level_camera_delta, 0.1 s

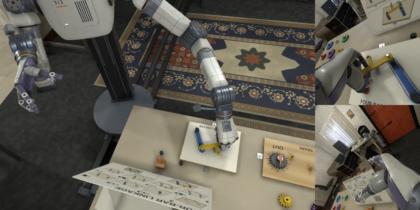R -390 518 437, 86 21 -47, -50 7 -87, 96, tips 15 -12 123, 21 106 124, 4 106 125, -13 107 122, -28 104 102. L 166 916 420, -3 100 -5, -15 4 99, 4, tips 17 -34 106, 18 -61 108, 7 -45 63, -10 -43 56, -22 -42 51. Base. Camera 949, -8 82 57, 99 10 0

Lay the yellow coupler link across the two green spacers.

R500500500 L500492500500500500507t500506501i500495500m500500500r500501500l501501501
